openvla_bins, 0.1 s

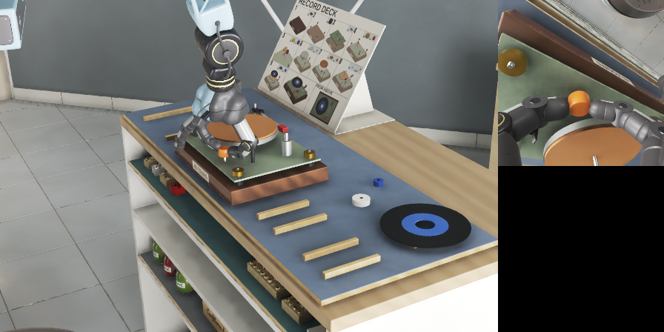R -55 -33 1728, 2 77 64, -84 -33 42, 20, tips 0 -24 158, 30 99 174, 0 19 160, -30 99 174. Base. Camera 795, -4 -90 -42

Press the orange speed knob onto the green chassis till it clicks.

128 128 128 128 128 128 7 128 128 128 128 128 128 128 128 128 128 128 128 128 128 128
